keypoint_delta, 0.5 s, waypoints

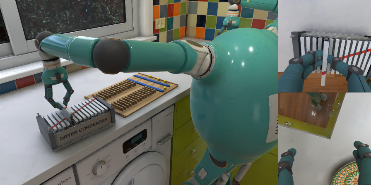R 517 324 1287, -1 100 1, -90 -1 43, 126, tips 0 -75 146, 12 74 147, -12 74 147. L -308 399 725, 2 100 -1, 77 -1 64, 5, tips 0 12 145, 12 -9 147, -12 -10 146. Base. Camera 525, -1 45 89, 100 3 0

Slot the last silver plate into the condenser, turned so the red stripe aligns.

R500500500501500503499500499 L500508501496501496504501502t500487494i500510496m500510495 B500500500
